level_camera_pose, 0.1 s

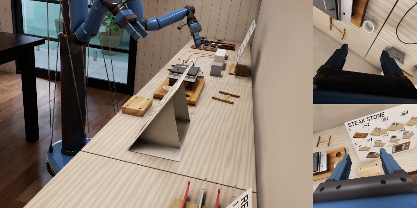R -43 252 1354, 72 64 -28, -36 0 -93, 71. L 302 386 1972, 32 84 -44, 14 42 90, 81. Base. Camera 603, 4 38 92, 100 -10 0
R489563588572564472464500407071 L576597743532584456514542590081 B500500500

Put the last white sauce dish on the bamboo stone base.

L577600740524585453484551585081
